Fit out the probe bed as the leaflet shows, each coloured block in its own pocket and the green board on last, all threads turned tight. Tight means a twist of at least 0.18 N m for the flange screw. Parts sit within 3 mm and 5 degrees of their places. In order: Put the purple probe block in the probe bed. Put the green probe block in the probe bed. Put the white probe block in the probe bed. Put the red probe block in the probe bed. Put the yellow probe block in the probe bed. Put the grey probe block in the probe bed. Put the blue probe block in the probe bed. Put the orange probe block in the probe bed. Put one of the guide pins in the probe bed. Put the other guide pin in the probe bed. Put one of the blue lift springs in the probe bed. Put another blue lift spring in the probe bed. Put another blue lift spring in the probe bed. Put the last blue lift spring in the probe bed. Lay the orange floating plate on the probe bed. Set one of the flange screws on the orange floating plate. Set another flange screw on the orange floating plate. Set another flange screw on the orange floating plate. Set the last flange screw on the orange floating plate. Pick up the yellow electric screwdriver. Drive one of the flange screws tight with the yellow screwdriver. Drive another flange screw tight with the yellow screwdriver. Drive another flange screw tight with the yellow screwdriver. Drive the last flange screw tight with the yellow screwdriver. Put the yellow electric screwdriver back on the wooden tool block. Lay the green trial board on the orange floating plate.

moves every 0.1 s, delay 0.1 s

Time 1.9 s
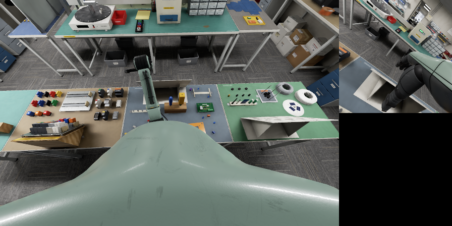C562 R460651400500600500492500600115t519487648i527625649m505626650r484626645e487642302 E496563

hold
R501496500
R502490501
R510487505
R523488511
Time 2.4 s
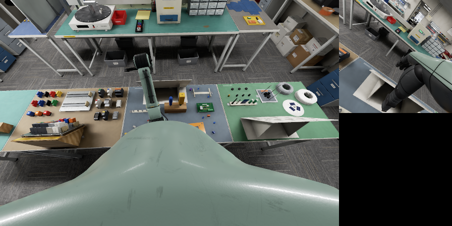C562 R464647402500600500492500600115t519487648i527625649m505626650r484626645e488641304 E496563

R534491517
R542496520500501500500
R546499522
R546499522
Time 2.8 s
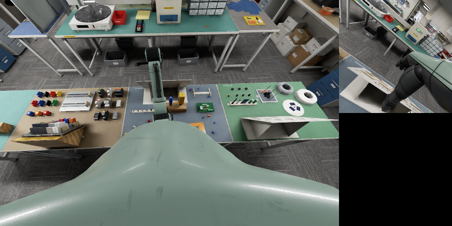C562 R482646411500600500493500600115t519487648i527625649m505626650r484626645e495637310 E496563

R546499522500501500500
R546499522
R542500520
R535500517
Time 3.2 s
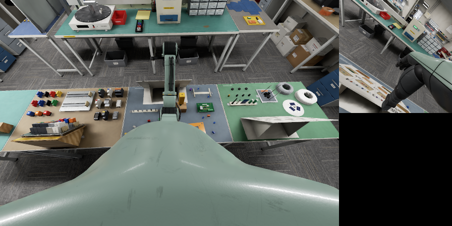C562 R502645421500600499494501600115t519487648i527625649m505626650r484626645e504632317 E496563

R526500513501501500500
R518500508
R510499504
hold
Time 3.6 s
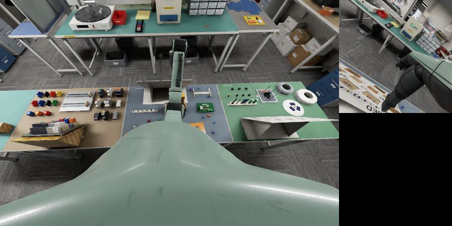C562 R509645424500600500494500600115t519487648i527625649m505626650r484626645e509629319 E496563

hold
hold
hold
B499500500
B492500500
